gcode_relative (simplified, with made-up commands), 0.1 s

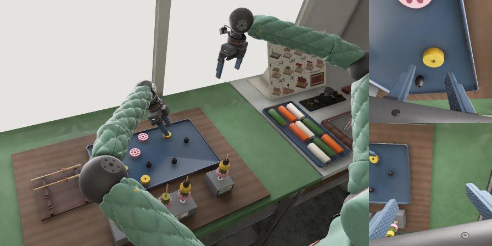R 762 -337 1197, 0 0 -100, 0 -100 0, 110. L 841 -107 938, -39 -31 -87, 63 -78 0, 49. Base. Camera 208 533 1809, 48 -56 -67, -68 -72 12

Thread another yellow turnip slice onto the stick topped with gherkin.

T2 G91 G1 X0.0 Y-0.2 Z-5.5
